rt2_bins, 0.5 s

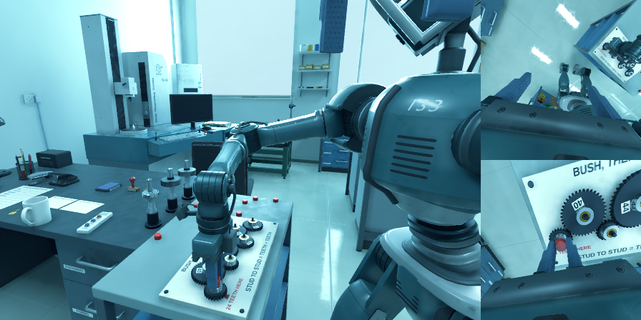R 447 -54 54, 0 1 -100, -43 -90 -1, 21. L 339 239 492, 0 0 -100, 0 -100 0, 110. Base. Camera 462 427 445, -14 -96 -26, -99 14 0

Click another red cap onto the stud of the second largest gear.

0 128 128 135 126 129 128 172 128 128 128 128 128 128 0 128 128 128
